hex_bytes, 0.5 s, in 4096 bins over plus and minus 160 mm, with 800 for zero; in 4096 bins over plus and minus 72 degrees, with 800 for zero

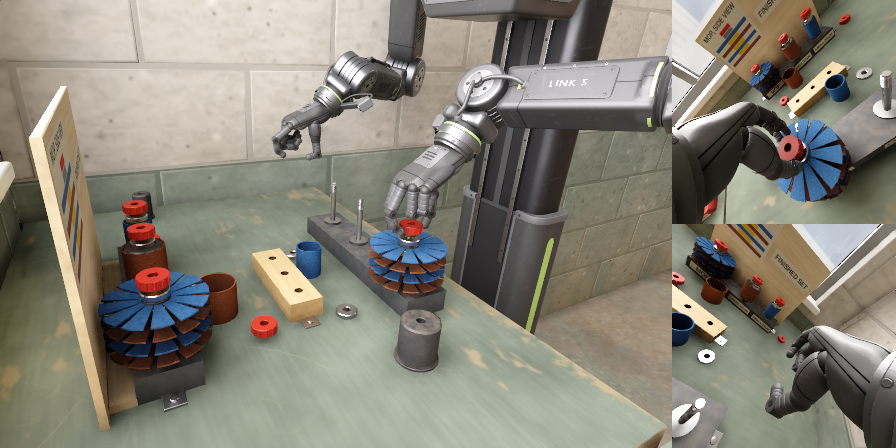R -71 206 796, -16 98 -8, -88 -18 -43, 26, tips 13 13 90, 13 66 91, 5 37 62, -8 34 55, -18 33 50. L 118 233 562, 0 100 0, 89 0 46, 36, tips 12 -15 104, 20 -64 105, 5 -64 105, -8 -34 55, -18 -33 50. Base. Camera 358, 1 39 92, 100 -4 0

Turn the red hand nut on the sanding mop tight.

800800800800800800AD6800800800800800800800800800800800800800800800800800800800800800A9380B7D780080084C800800834800800800800800800800800800800
